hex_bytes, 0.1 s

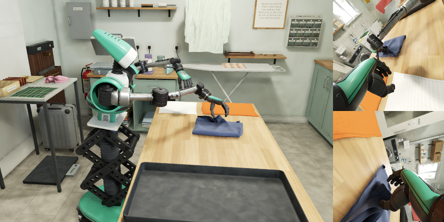R 339 670 1626, 14 79 -59, 99 -14 4, 60, tips 15 9 124, 21 84 125, 4 84 125, -12 84 121, -28 87 109. L 120 580 1874, 6 100 -7, -56 9 82, 30, tips 15 -24 124, 21 -69 126, 4 -70 125, -12 -70 122, -27 -71 109. Base. Camera 879, 0 37 93, 100 0 0

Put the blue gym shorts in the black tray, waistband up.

8098017F98008008005FE800800800800800800800800800800800800800800800800800800800800800AFC800800800800800800800800800800800800800800800800800800
